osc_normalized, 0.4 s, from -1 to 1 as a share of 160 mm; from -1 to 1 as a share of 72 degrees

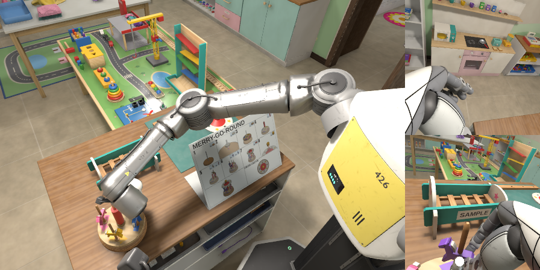R 719 -261 127, 33 -8 -94, -23 -97 0, 0, tips 16 38 134, 18 60 136, 7 48 68, -11 46 61. L 658 139 559, 13 -73 -67, -86 -42 30, 104, tips 9 10 133, 25 -112 135, 7 -113 135, -11 -113 131. Base. Camera 540 265 1009, -13 -67 -73, -99 16 3

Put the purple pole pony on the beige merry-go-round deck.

[0.000, 0.001, -0.006, 0.000, 0.000, 0.000, 0.99, 0.000, 0.000, 0.000, 0.000, 0.000, 0.000, 0.000, 0.000, 0.000, 0.000, 0.000, 0.000, 0.000, 0.000, 0.000, 0.000, 0.000, 0.000, -1.00, 0.000, 0.000, 0.000, 0.000, 0.000, 0.000, 0.000, 0.000, 0.000, 0.000, 0.000, 0.000, 0.000, 0.000, 0.000]
